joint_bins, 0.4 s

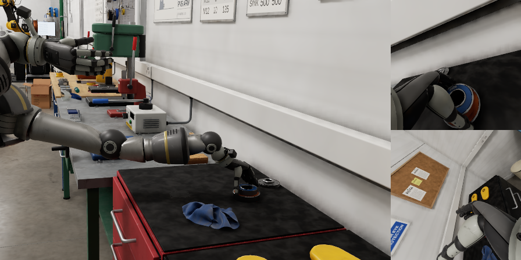R joints 118 22 -53 117 -146 83 -13, 625 58 484, 51 85 14, 84 -44 -32, 81, tips 13 -10 103, 18 89 104, 3 90 105, -11 90 102, -24 88 86. L joints 92 25 12 28 -17 -56 51, 836 558 34, 35 -7 -93, -36 -93 -6, 81, tips 13 9 104, 17 -89 104, 3 -89 105, -11 -88 102, -23 -87 86. Torso joints 171. Camera 1230 -726 525, -41 89 -22, 90 42 4

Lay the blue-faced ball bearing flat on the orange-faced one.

128 128 128 128 128 128 128 255 128 128 128 128 128 128 128 128 128 128 128 128 128 128 128 130 128 128 136 129 119 125 255 128 129 128 128 127 128 129 128 128 128 127 128 128 127 127 128
